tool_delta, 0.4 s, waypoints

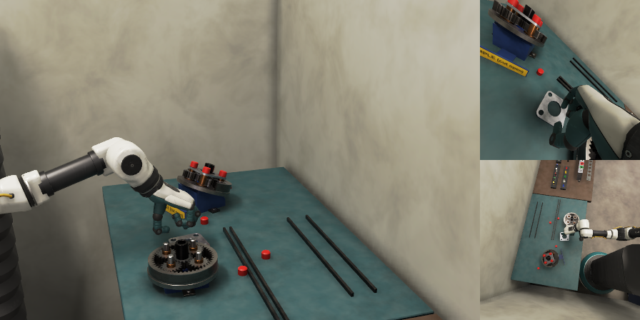R -151 604 1239, 0 100 0, 91 0 41, 17, tips 17 24 106, 17 70 107, 6 43 74, -10 40 66, -21 39 59. Base. Camera 1491, 0 33 94, 100 1 0

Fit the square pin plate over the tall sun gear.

R504500508500500500497t500502501i500499501m499500500r500501500l500501500 B500500500
